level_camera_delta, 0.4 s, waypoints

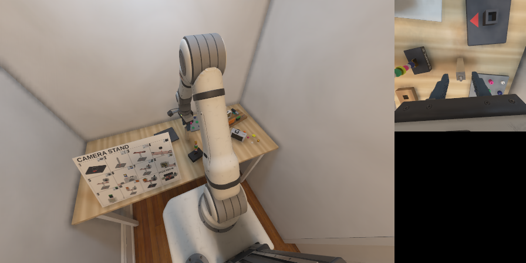R -70 628 569, -1 100 0, -51 -1 86, 48. Base. Camera 774, 0 77 64, 100 0 0

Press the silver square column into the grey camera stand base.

R501538501500500500500
